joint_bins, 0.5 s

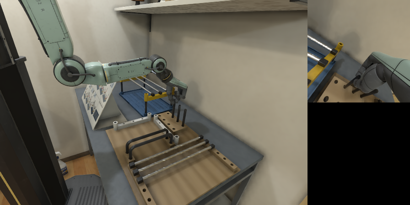R joints -15 3 94 3 -57 -4, 594 171 138, 6 2 -100, 94 33 7, 0, tips 19 43 148, 22 69 150, 8 52 82, -13 48 73. Torso joints 801. Base. Camera 365 -568 524, 13 88 -46, 99 -12 5

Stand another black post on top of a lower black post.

123 128 160 127 98 121 0 128 128 128 128 128 128 128 129 125 128 129 126 128 128 128 128
